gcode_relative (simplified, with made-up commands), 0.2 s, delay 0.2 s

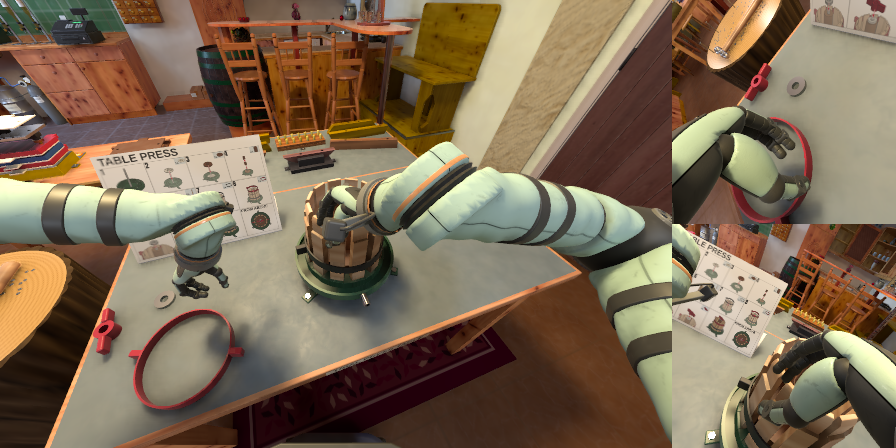R 444 5 251, 4 39 -92, 97 22 13, 30, tips 12 17 104, 20 60 105, 5 60 105. L 426 242 103, 6 -21 -98, 22 -95 21, 30, tips 13 -18 104, 20 -60 106, 5 -60 105. Base. Head 0 32. Camera 196 -10 517, 70 0 -71, 0 -100 -1

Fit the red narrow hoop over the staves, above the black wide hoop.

T1 G91 G1 X-12.9 Y24.0 Z-17.8 A-0.5 B0.3 C-1.0 S30.5
T2 G91 G1 X-11.2 Y17.4 Z-4.5 A-0.3 B2.6 C8.1 S30.2
